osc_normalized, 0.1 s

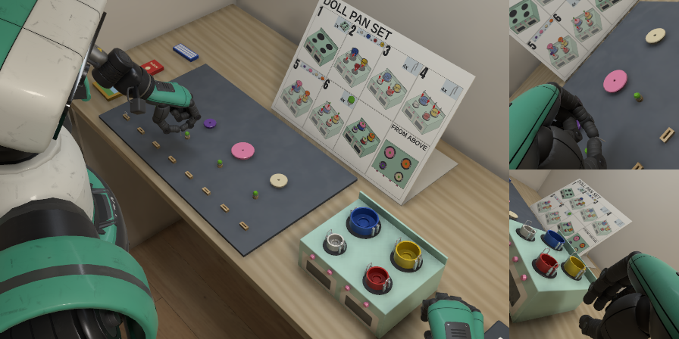R 538 -171 136, 21 46 -87, 36 79 50, 12, tips 15 33 124, 21 60 125, 4 61 125, -12 61 122, -28 63 109. L 308 454 79, 7 -2 -100, -100 -4 -7, 0, tips 17 -38 106, 19 -52 108, 7 -43 71, -10 -40 63, -21 -39 57. Base. Camera 99 -584 1029, 24 66 -71, 94 -34 0

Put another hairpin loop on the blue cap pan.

[0.000, 0.000, 0.000, 0.000, 0.000, 0.000, 0.75, 0.000, 0.000, 0.000, 0.000, 0.000, 0.000, 0.000, 0.000, 0.000, 0.000, 0.000, 0.000, 0.000, 0.000, 0.000, 0.082, -0.122, 0.029, -0.008, -0.002, -0.096, 1.00, 0.000, 0.000, 0.000, 0.000, 0.000, 0.000, 0.000, 0.000, 0.000, 0.000, 0.000, 0.000, 0.000, 0.000, 0.000, 0.000, 0.000, 0.000]
